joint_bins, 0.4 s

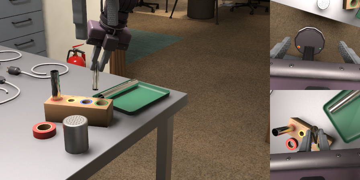R joints 100 43 -109 82 -62 -7 -3, 645 -268 140, 39 -3 -92, -69 -67 -27, 15. L joints 128 -5 -115 70 -78 45 161, 510 -48 311, 0 0 -100, 0 -100 0, 110. Torso joints 787. Camera 154 575 482, 38 -84 -39, -91 -41 0

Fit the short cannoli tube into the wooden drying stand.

133 92 101 134 154 71 70 0 128 127 128 127 128 128 128 255 128
